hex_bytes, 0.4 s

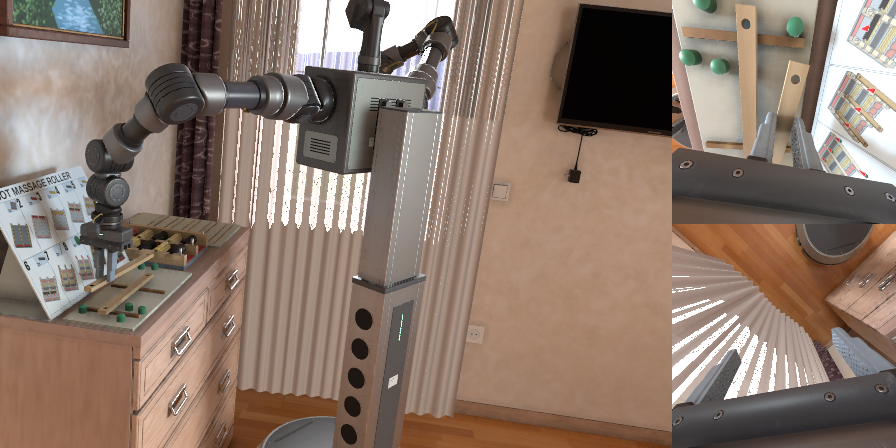R 154 254 2379, 0 100 0, -64 0 -77, 110. L -491 537 1432, -1 100 0, -97 -1 25, 19. Base. Camera 601, 3 24 97, 99 -11 0

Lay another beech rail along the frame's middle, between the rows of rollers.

8008008008008008000004948536E180E805B6AFFF800800800
